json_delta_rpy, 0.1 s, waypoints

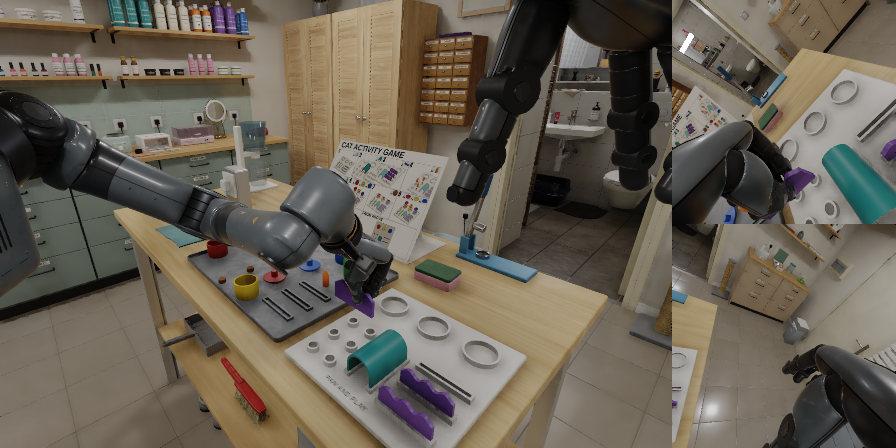R 649 -169 1264, 0 -1 -100, 100 0 0, 96, tips 17 -13 122, 29 106 123, 6 107 125, -18 107 121. L 594 146 984, -13 17 -98, -82 -57 1, 0, tips 16 -39 123, 24 -55 125, 6 -55 124, -14 -42 56. Camera 493 -353 1319, 11 92 -38, 99 -12 -1

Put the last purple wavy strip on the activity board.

{"right": {"position": {"x": -0.1, "y": 0.8, "z": 0.2}, "rotation": {"roll": 0.1, "pitch": 0.0, "yaw": -0.3}}, "left": {"position": {"x": 52.6, "y": -47.9, "z": 0.8}, "rotation": {"roll": 0.0, "pitch": -0.2, "yaw": -0.7}, "thumb": {"thumb_x": 7.3, "thumb_y": -38.4, "thumb_z": -22.4}, "index": {"index_x": -2.0, "index_y": 22.1, "index_z": -11.1}, "middle": {"middle_x": 0.0, "middle_y": 18.7, "middle_z": -11.7}, "ring": {"ring_x": 0.1, "ring_y": 0.0, "ring_z": -0.1}}}
